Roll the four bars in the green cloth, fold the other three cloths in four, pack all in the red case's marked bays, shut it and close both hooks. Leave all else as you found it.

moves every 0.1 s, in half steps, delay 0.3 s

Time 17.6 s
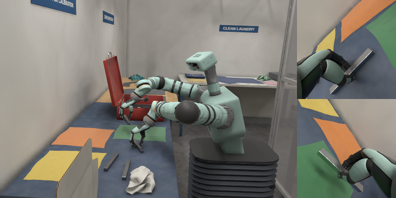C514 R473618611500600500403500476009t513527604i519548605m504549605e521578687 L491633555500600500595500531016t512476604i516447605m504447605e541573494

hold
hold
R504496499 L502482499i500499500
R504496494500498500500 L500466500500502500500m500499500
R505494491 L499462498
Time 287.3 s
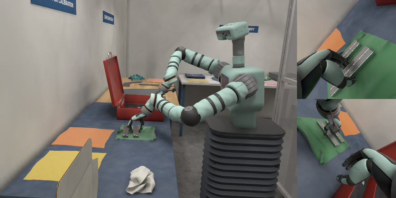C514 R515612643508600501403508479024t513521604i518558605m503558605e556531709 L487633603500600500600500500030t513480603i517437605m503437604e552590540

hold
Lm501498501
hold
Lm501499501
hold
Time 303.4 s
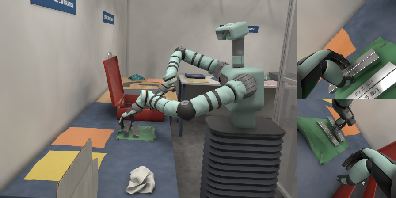C514 R515612643508600501403508479024t513521604i518558605m503558605e556531709 L475628602500600500600500507023t508480605i520445606m502443606e548585546

L527494504500492500500
L529494503500492500500
L527496504500494500500
L527496504500494500500
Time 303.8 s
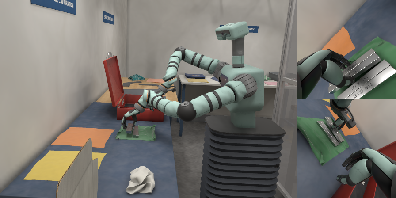C514 R515612643508600501403508479024t513521604i518558605m503558605e556531709 L479628602500600500599500512023t508480605i520445606m502443606e549587546

L523494504500494500500
L519494503500496500500
L512494502
hold
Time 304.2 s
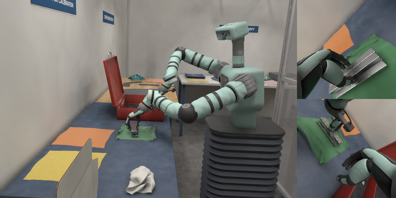C514 R515612643508600501403508479024t513521604i518558605m503558605e556531709 L484629603499600500598501517023t509480605i520445606m502443606e550589544

hold
hold
hold
hold
hold
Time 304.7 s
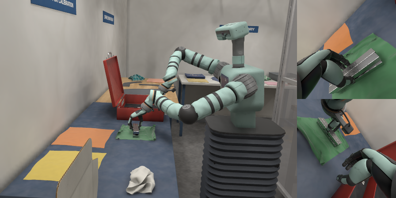C514 R515612643508600501403508479024t513521604i518558605m503558605e556531710 L486629603500600500598500519023t509480605i520445606m502443606e550589544

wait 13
Lt508459481
hold
hold
hold
hold
hold
L503496501
hold
L504498499
L504498499
L503498501
L503498501
hold
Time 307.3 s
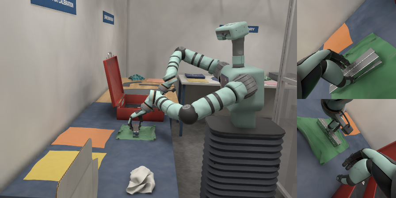C514 R515612643508600501403508479024t513521604i518558605m503558605e556531709 L486629603500600500598500519023t508480605i520445606m502443606e550590544

hold
hold
hold
Lt506464486i497521492m502514495
Lt502484496i498509497m501506498
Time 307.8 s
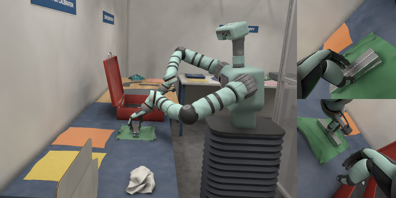C514 R515612643508600501403508479024t513521604i518558605m503558605e556531709 L486630603499600500598501519024t508480605i519445606m503442606e550590544

Lt500501500i501500500m499500500
Li501499500m499499500
Lt500501500i501499500m500498500
Lt501501500i500498500m500498500
Lt501504500i500496500m500496500
Lt503508499i499490499m501492499
Lt503506499i498493499m501495499
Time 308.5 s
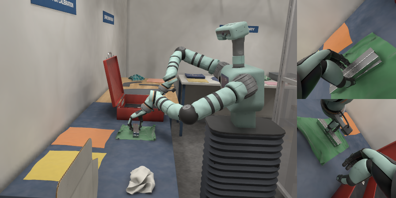C514 R515612643508600501403508479024t513521604i518558605m503558605e556531709 L486630603499600500598501519028t508482605i520443606m502440606e550590544

Lt503502500
Li499499500m501500500
hold
Lt501499500
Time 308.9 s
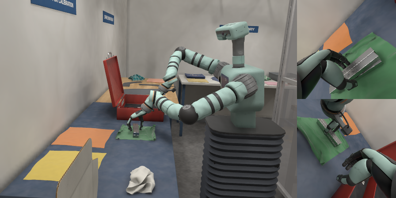C514 R515612643508600501403508479024t513521604i518558605m503558605e556531709 L486630603500600500598500519042t511489604i519435605m503434605e550590544

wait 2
L502484499
L502470499500502500500
L502468499
L500472500500502500500t500499500m500501500
L490482497500506500500i500501500
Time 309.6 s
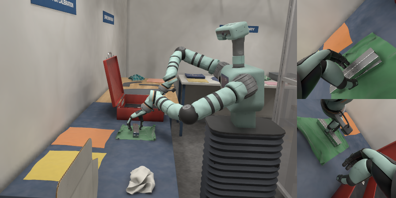C514 R515612643508600501403508479024t513521604i518558605m503558605e556531709 L486629603500600500598500519041t512487604i518434605m503434606e550589544

L480492493500508500500t500498500i500502500m500502500
L463498489500512500500t501494500i499504500m500503500
L449498486500516500500t500498500i500502500
L442498484500516500500t500494499i500504499m500503499
